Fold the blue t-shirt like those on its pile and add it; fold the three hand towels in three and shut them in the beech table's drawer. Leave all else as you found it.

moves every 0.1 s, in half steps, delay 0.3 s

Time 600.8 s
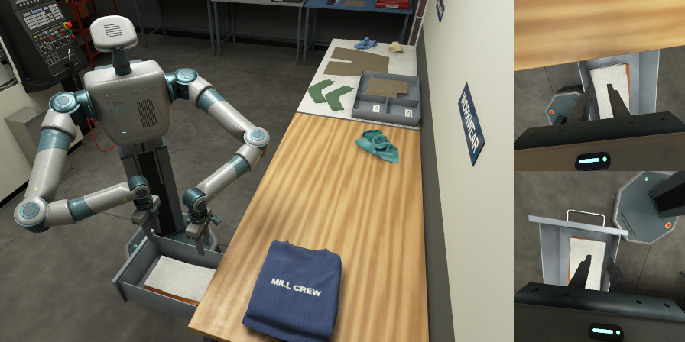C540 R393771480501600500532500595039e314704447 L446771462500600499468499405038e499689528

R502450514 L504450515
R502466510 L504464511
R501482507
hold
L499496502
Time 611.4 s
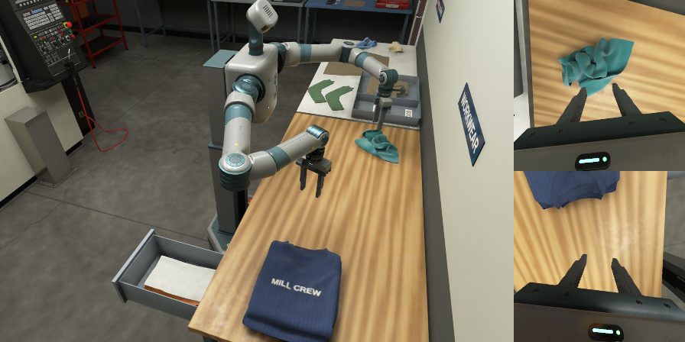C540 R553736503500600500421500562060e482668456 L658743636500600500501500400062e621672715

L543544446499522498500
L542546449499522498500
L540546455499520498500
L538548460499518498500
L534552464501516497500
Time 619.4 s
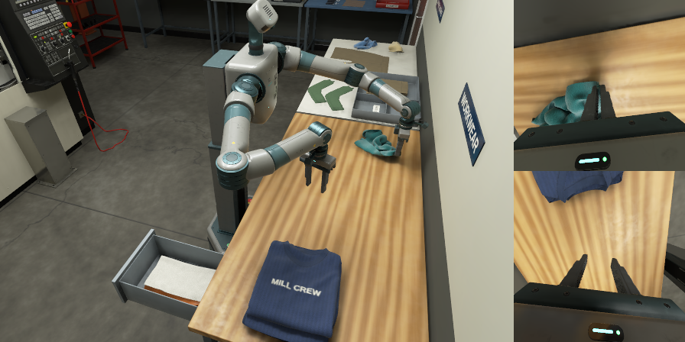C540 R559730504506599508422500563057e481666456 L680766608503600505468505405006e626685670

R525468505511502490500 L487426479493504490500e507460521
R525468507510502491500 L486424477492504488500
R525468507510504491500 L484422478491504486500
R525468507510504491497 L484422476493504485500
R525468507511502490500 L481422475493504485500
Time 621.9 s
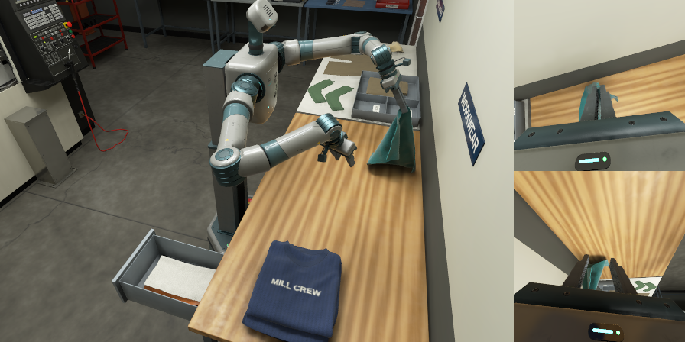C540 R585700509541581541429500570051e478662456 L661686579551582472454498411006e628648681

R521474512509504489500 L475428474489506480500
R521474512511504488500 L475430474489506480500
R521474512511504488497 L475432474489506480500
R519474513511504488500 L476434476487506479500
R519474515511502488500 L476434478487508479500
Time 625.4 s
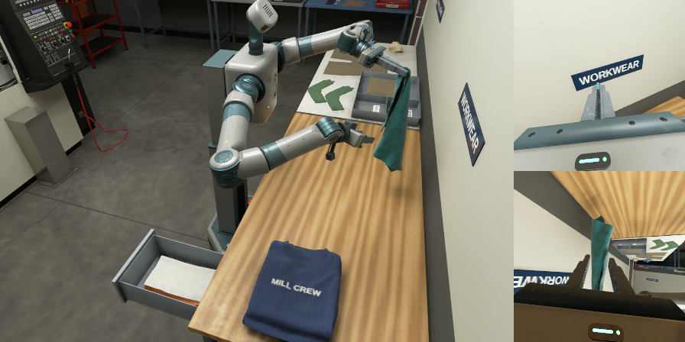C540 R603680519568547556436500577045e477664456 L642635558575524439437500422005e626632675

hold
hold
hold
hold
hold
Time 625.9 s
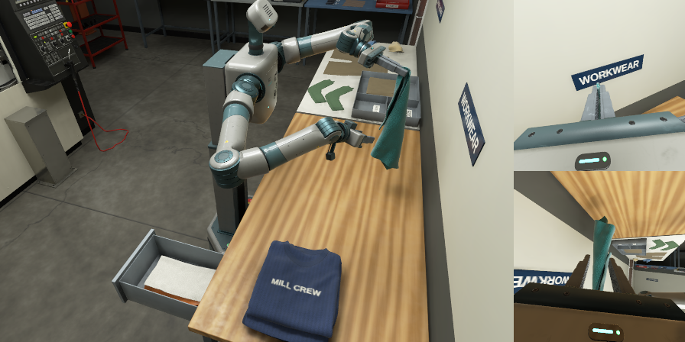C540 R603680519568547556436500577045e477664456 L642635558575524439437500422005e626633675

hold
hold
hold
hold
hold
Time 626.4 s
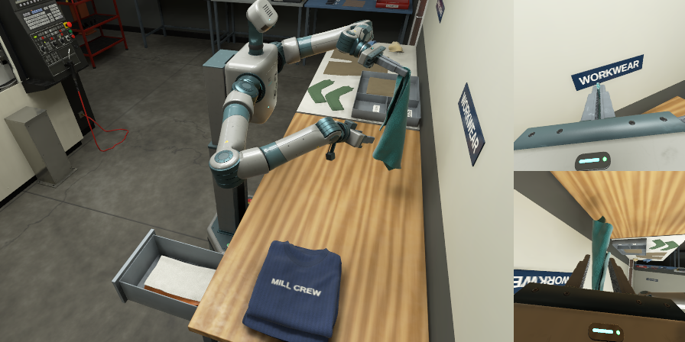C540 R603680519568547556436500577045e477664456 L642635558575524439437500422005e626633675

hold
hold
hold
hold
hold
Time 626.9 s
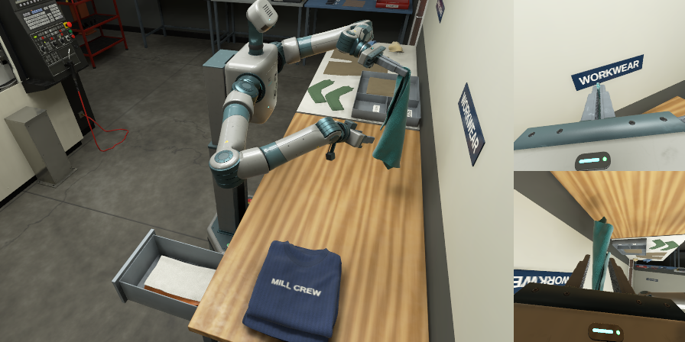C540 R603680519568547556436500577045e477664456 L642635558575524439437500422005e626633675

hold
hold
hold
hold
hold
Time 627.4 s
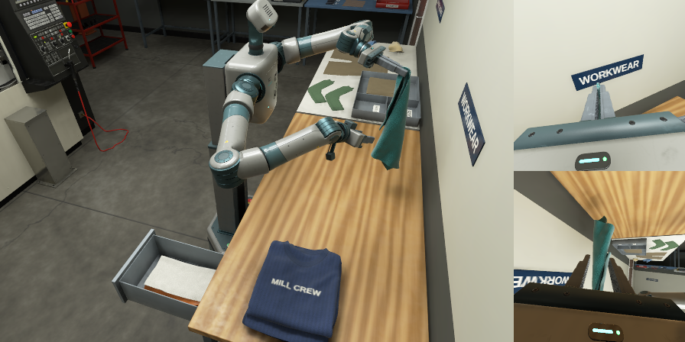C540 R603680519568547556436500577045e477664456 L642635558575524439437500422005e626632675

hold
hold
hold
hold
hold
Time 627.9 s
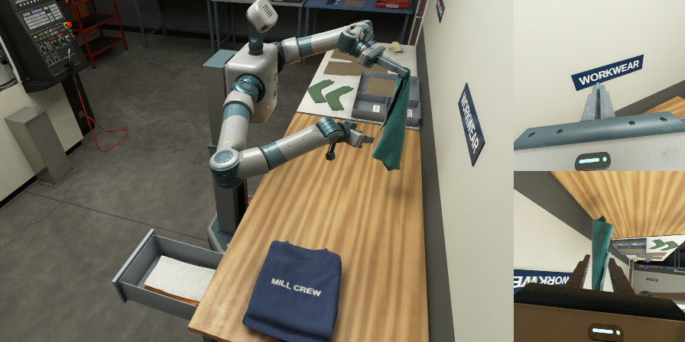C540 R603680519568547556436500577045e477664456 L642635558575524439437500422005e626633675

hold
hold
hold
hold
hold
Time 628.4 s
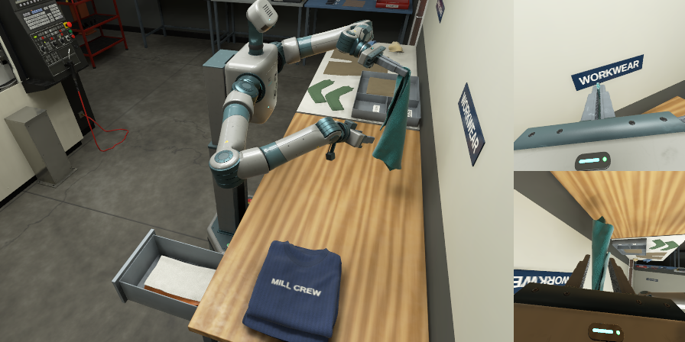C540 R603680519568547556436500577045e477664456 L642635558575524439437500422005e626633675

hold
hold
hold
hold
hold
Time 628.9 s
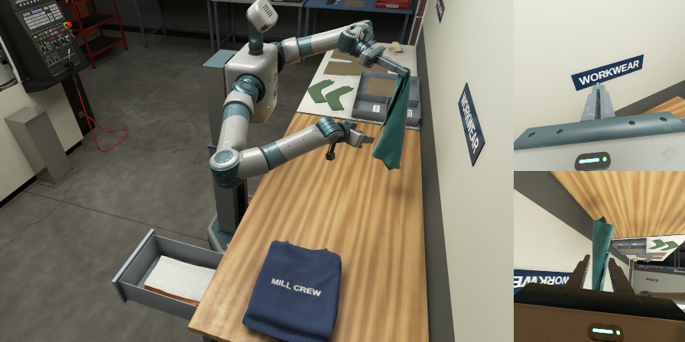C540 R603680519568547556436500577045e477664456 L642635558575524439437500422005e626633675

hold
hold
hold
hold
hold
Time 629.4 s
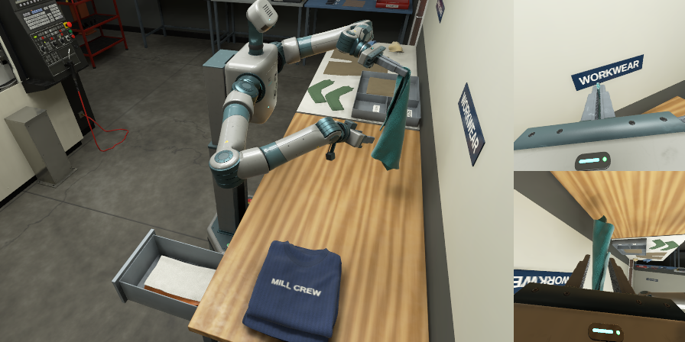C540 R603680519568547556436500577045e477664456 L642635558575524439437500422005e626633675

hold
hold
hold
hold
hold
hold
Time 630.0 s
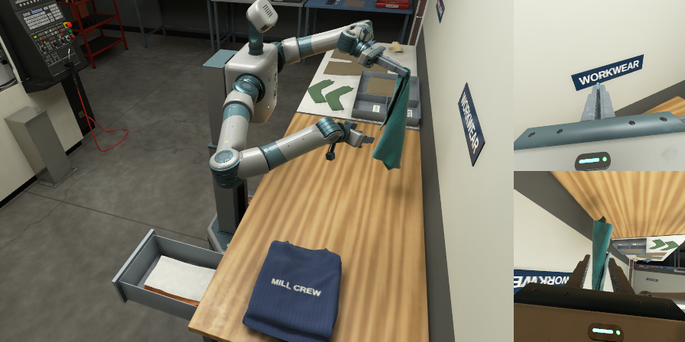C540 R603680519568547556436500577045e477664456 L642635558575524439437500422005e626633675

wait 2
L499496504497502499500
L499496504494504496500
L500496506494506494500
L502496506491508490500
L502494506488510489500
L502496506488512489500
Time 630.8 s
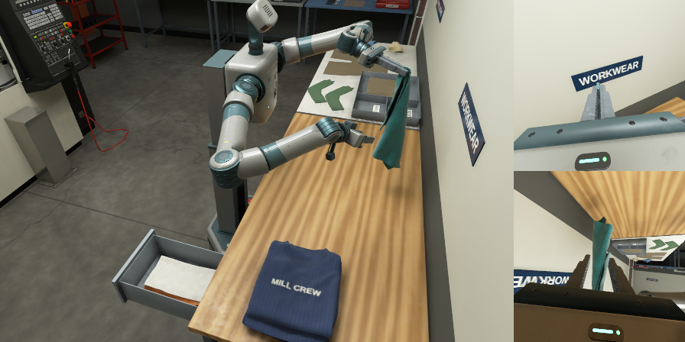C540 R603680519568547556436500577045e477664456 L642635558575522438436500423005e626633676

L502494508487512487500
L502494508487512487500
L502494508486512488500
L502494506486512488500
L500494506486512488500
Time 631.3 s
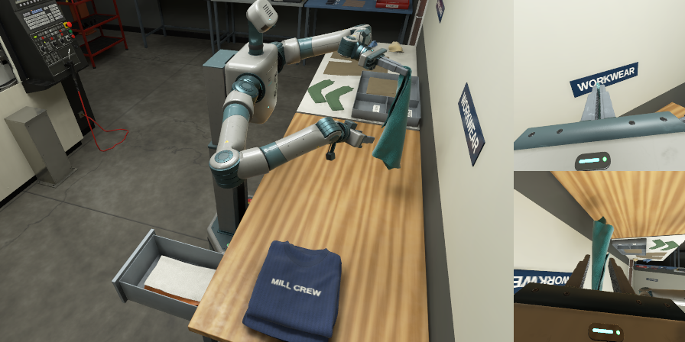C540 R603680519568547556436500577045e477664456 L643634558571512431431499428005e627639682

L501494508486512488500
L501492508487512487500
L501494508487512487500
L501494508487512487500
L500496506488510489500
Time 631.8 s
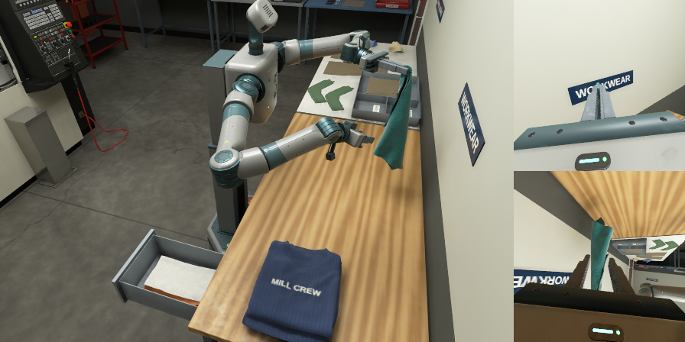C540 R603680519568547556436500577045e477664456 L644633559566499425425499434005e628648688

L500496506491508490500
L497496505494506494500
L497496505494504496500
hold
L499496504497502499500
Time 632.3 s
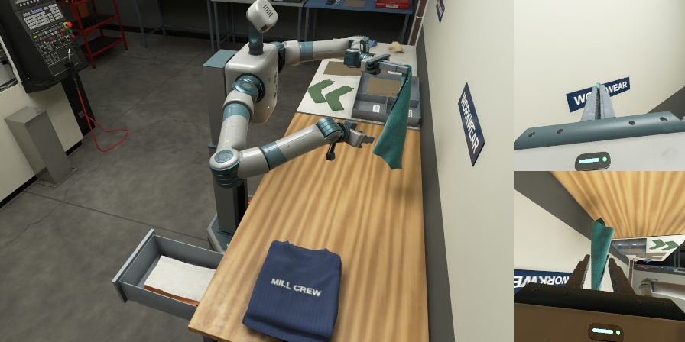C540 R603680519568547556436500577045e477664456 L645633560560488421420500440005e628656693

L499496504
hold
hold
hold
hold
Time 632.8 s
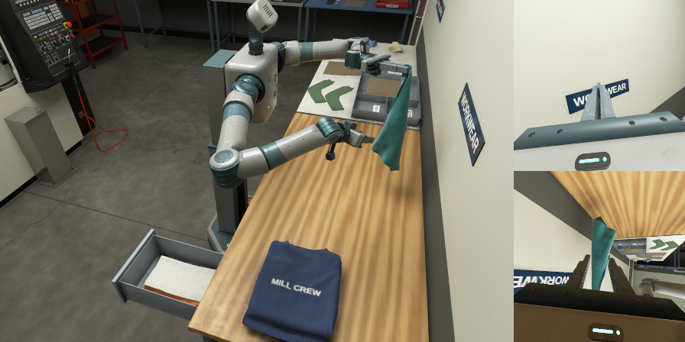C540 R603680519568547556436500577045e477664456 L645632560558486420419500441005e627658694

hold
hold
hold
hold
hold
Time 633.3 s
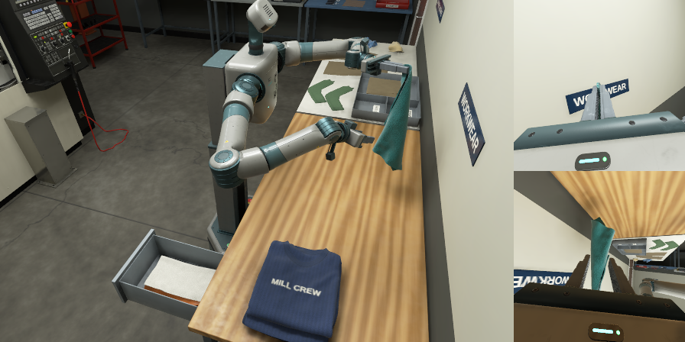C540 R603680519568547556436500577045e477664456 L645632560558486420419500441005e627658694

hold
hold
hold
hold
hold
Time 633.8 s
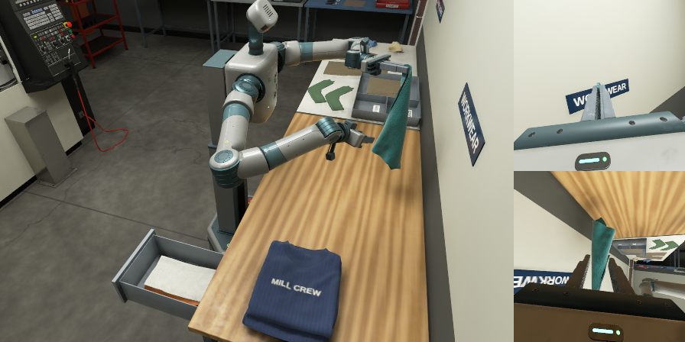C540 R603680519568547556436500577045e477664456 L645632560558486420419500441005e627658694

hold
hold
hold
hold
hold
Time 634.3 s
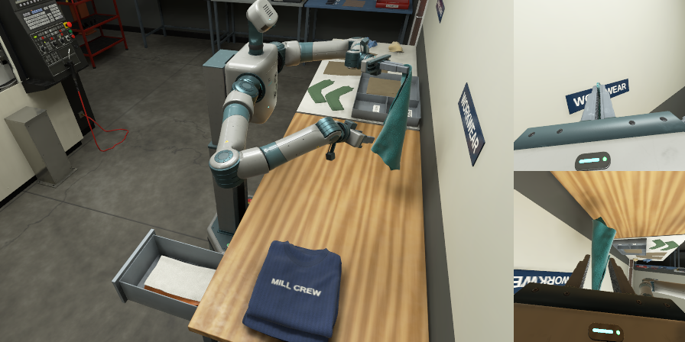C540 R603680519568547556436500577045e477664456 L645632560558486420419500441005e627658694

hold
hold
hold
L497498503503500501500
L497498503505502503500
L496498501508504504500
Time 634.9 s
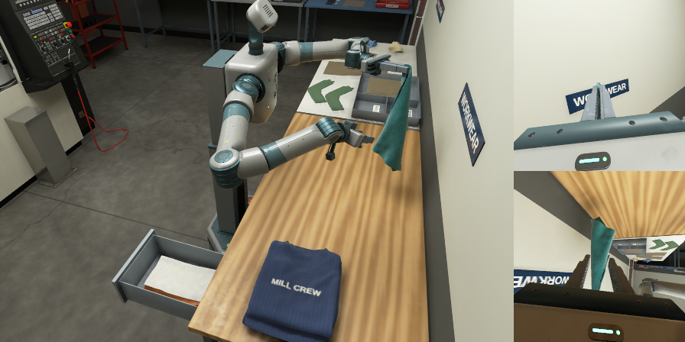C540 R603680519568547556436500577045e477664456 L645632560558486420419500441005e627658694

L494500502512506505500
L494502502517510507500
L492502502522512510500
L492502502525512511500
L492502502527512512500
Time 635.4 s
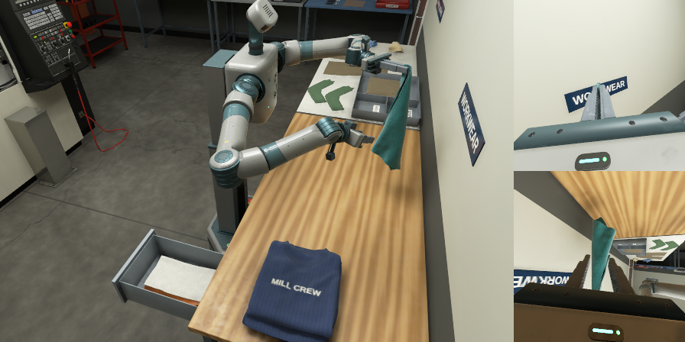C540 R603680519568547556436500577045e477664456 L644633560556493418418502443005e627653696

L492502502529514512500
L490502503529514512500
L491500505529514512500
L491502505527512512500
L491500505526512510500
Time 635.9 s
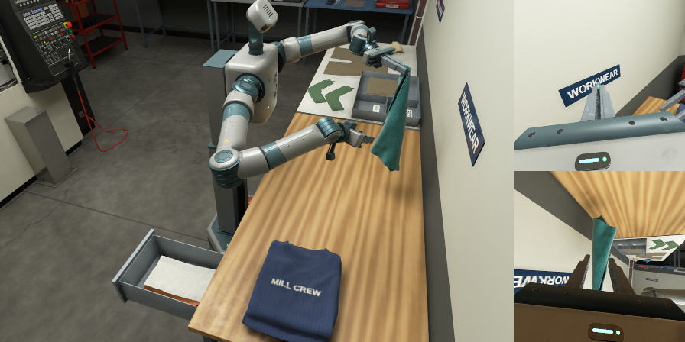C540 R603680519568547556436500577045e477664456 L643634560549511414413504451005e624640700

L491502505526512510500
L491502505527514512500
L492502507527514512500
L492500507527514512500
L490500507526512510500
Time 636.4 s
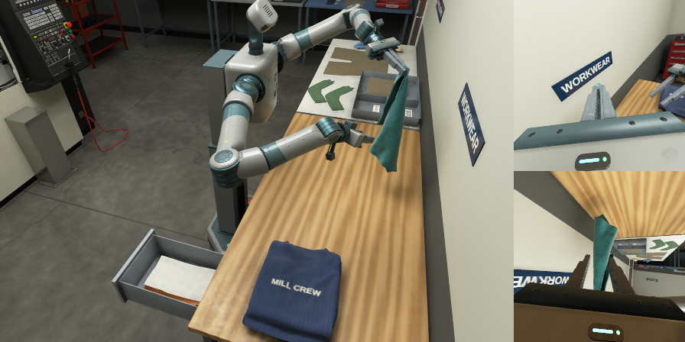C540 R603680519568547556436500577045e477664456 L642635560540532414409506460005e619622703

L489502506527512512500
L490502507527512512500
L490502507527514512500
L490500507528514510500
L488500508526514510500
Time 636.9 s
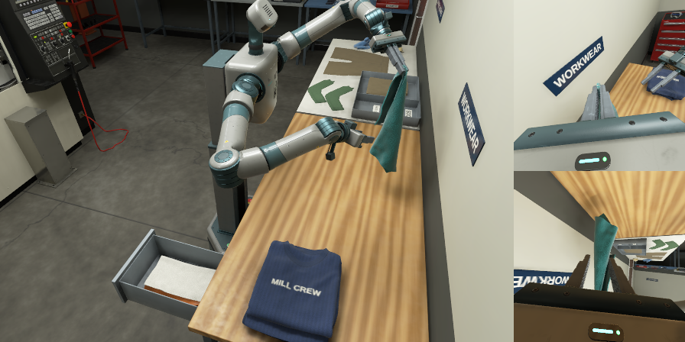C540 R603680519568547556436500577045e477664456 L641635560527553420405504470005e614610699

L487500506526514510500
L487500506522512510500e519522450
L491500505520510508500e531552448
Re504496499 L496502508514506506500e535564453
L498500507e528556464
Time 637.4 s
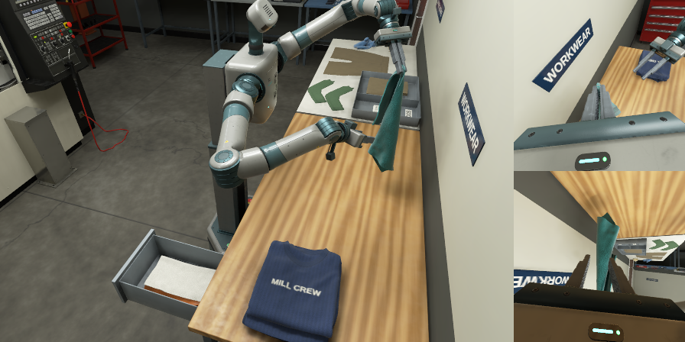C540 R603680519568547556436500577045e477664456 L639636561516568429402502480005e615609693

R499498504 Le517534480
hold
L495498504500500500500
L497498503
hold
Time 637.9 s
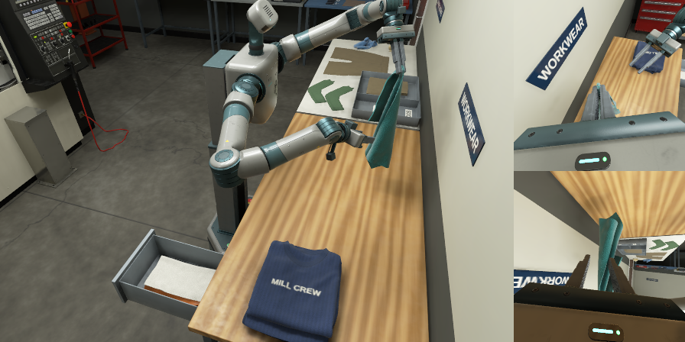C540 R603680519568547556436500577045e477664456 L638636562511574434401500483005e620618685

hold
hold
hold
hold
hold
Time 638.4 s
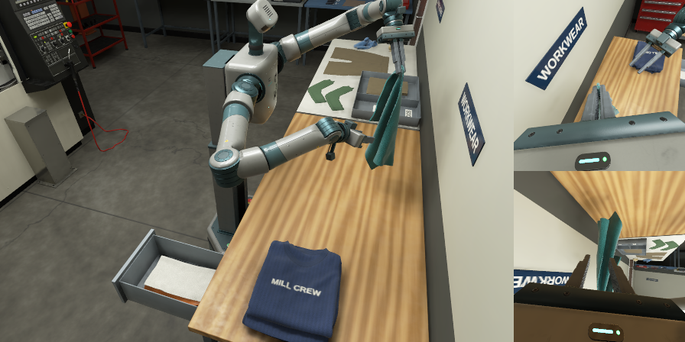C540 R603680519568547556436500577045e477663456 L638636562511574434401500483005e620618685

hold
hold
hold
hold
hold
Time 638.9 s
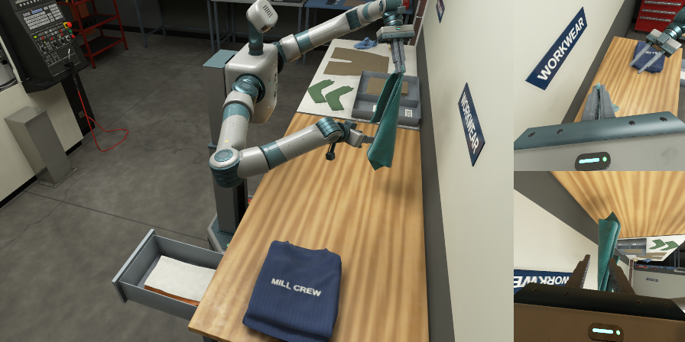C540 R603680519568547556436500577045e477663456 L638636562511574434401500483005e620618685

hold
hold
hold
hold
hold
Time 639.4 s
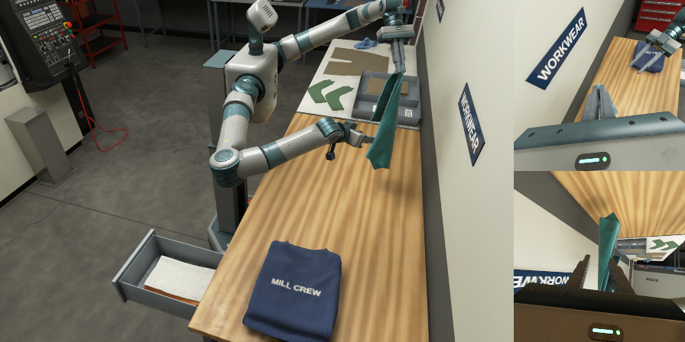C540 R603680519568547556436500577045e477663456 L638636562511574434401500483005e620618685

hold
hold
hold
hold
hold
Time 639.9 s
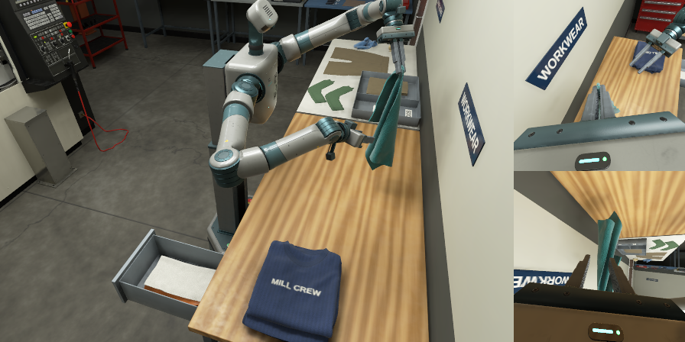C540 R603680519568547556436500577045e477663456 L638636562511574434401500483005e620618685

hold
hold
hold
hold
hold
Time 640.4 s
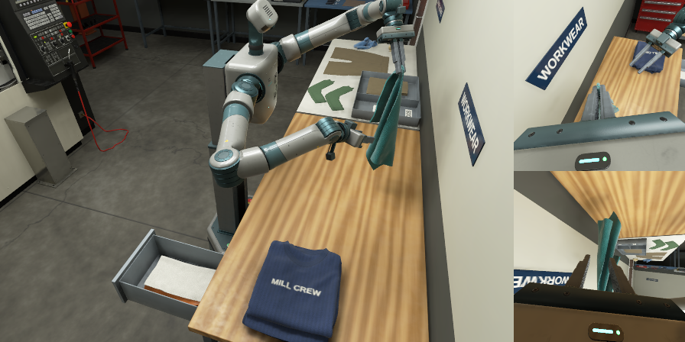C540 R603680519568547556436500577045e477663456 L638636562511574434401500483005e620618685

hold
hold
hold
hold
hold
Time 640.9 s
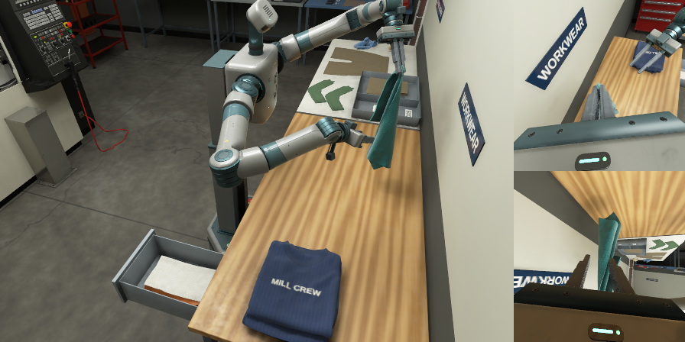C540 R603680519568547556436500577045e477663456 L638636562511574434401500483005e620618685

hold
hold
hold
hold
hold
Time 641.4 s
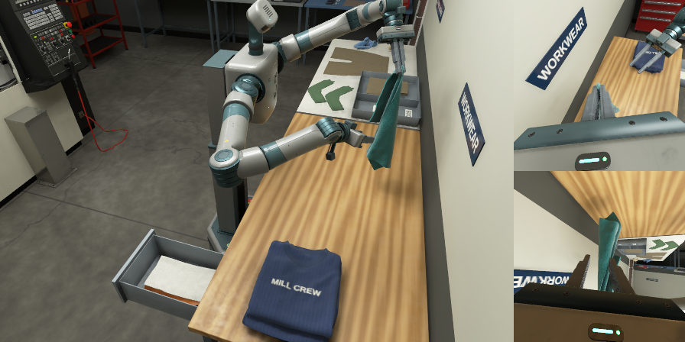C540 R603680519568547556436500577045e477663456 L638636562511574434401500483005e620618685

hold
hold
hold
hold
hold
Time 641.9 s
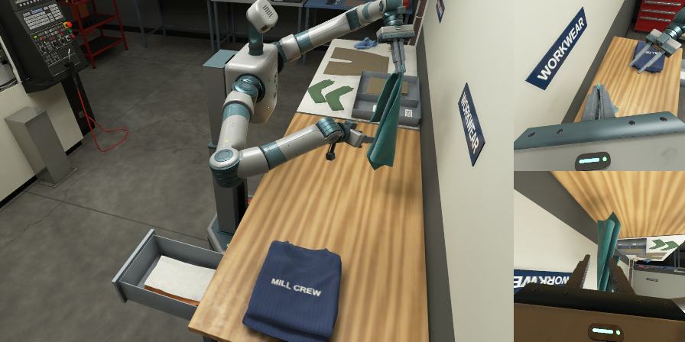C540 R603680519568547556436500577045e477663456 L638636562511574434401500483005e620618685

hold
hold
hold
hold
hold
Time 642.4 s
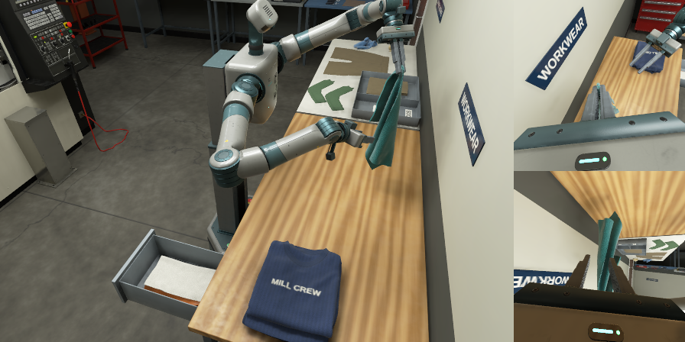C540 R603680519568547556436500577045e477663456 L638636562511574434401500483005e620618685

hold
hold
hold
hold
hold
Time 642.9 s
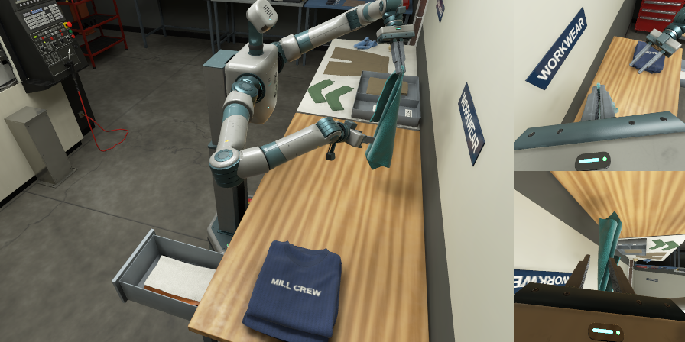C540 R603680519568547556436500577045e477663456 L638636562511574434401500483005e620618685

hold
hold
hold
hold
hold
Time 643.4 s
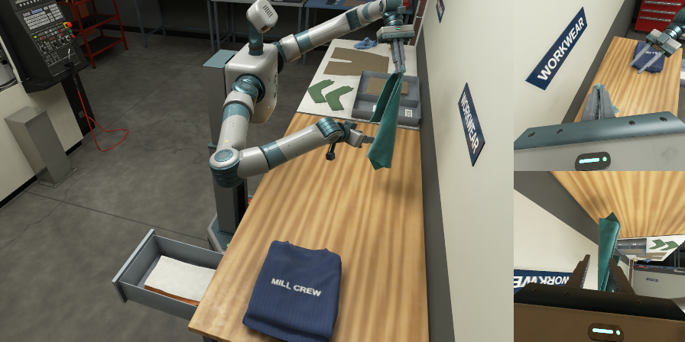C540 R603680519568547556436500577045e477663456 L638636562511574434401500483005e620618685

hold
hold
hold
hold
hold
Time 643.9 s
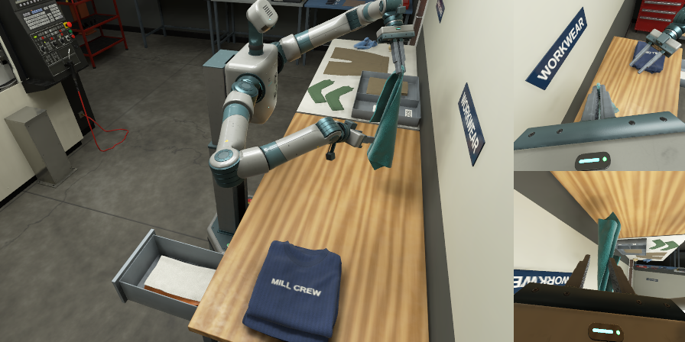C540 R603680519568547556436500577045e477663456 L638636562511574434401500483005e620618685

hold
hold
hold
hold
hold
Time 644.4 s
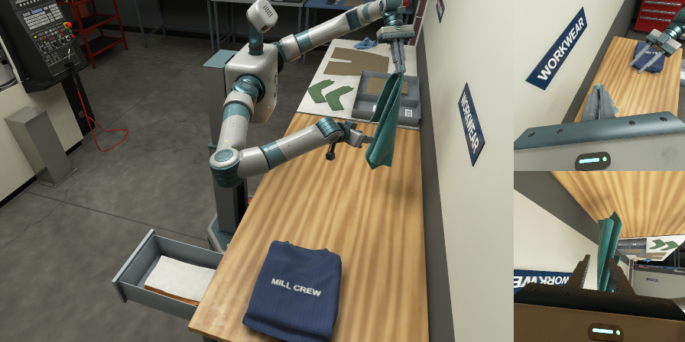C540 R603680519568547556436500577045e477663456 L638636562511574434401500483005e620618685

hold
hold
hold
hold
hold
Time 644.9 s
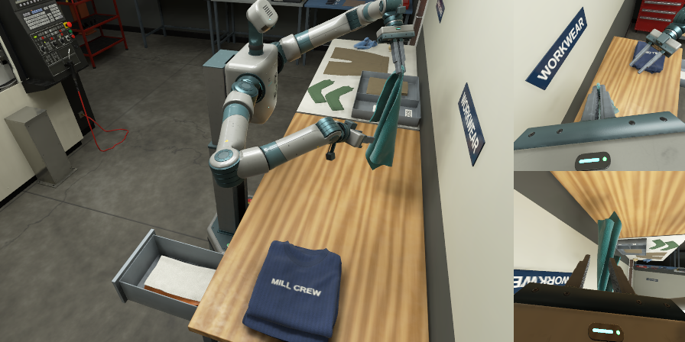C540 R603680519568547556436500577045e477663456 L638636562511574434401500483005e620618685

hold
hold
hold
hold
hold
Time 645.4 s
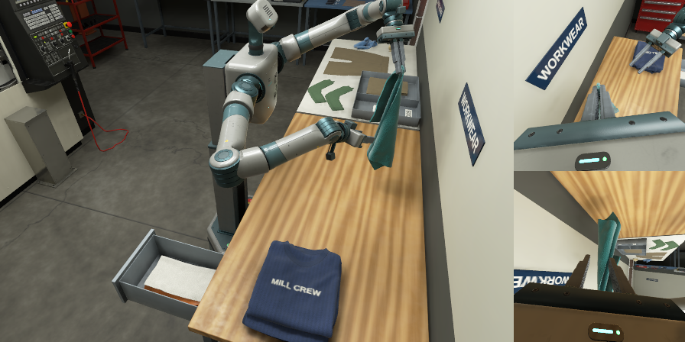C540 R603680519568547556436500577045e477663456 L638636562511574434401500483005e620618685

hold
hold
hold
hold
hold
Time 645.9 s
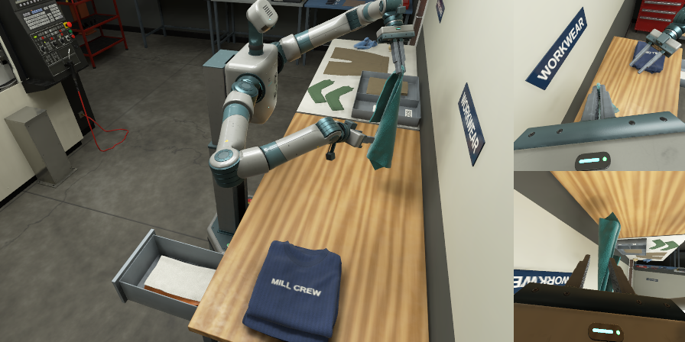C540 R603680519568547556436500577045e477663456 L638636562511574434401500483005e620618685

hold
hold
hold
hold
hold
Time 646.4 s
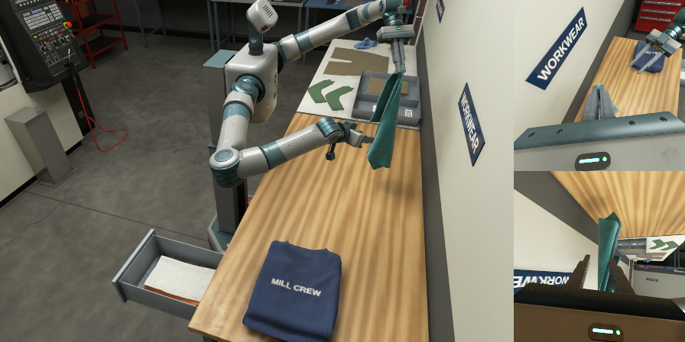C540 R603680519568547556436500577045e477663456 L638636562511574434401500483005e620618685

hold
hold
hold
hold
hold
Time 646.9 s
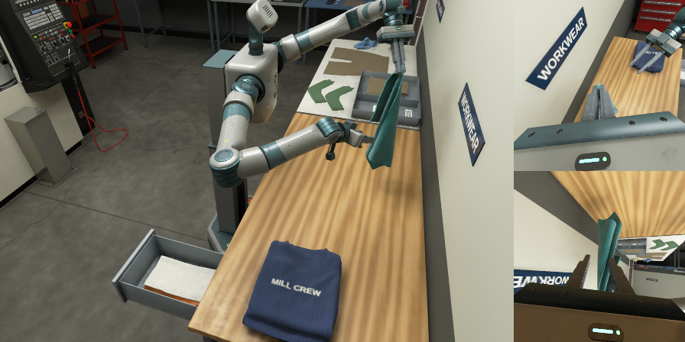C540 R603680519568547556436500577045e477663456 L638636562511574434401500483005e620618685

hold
hold
hold
hold
hold
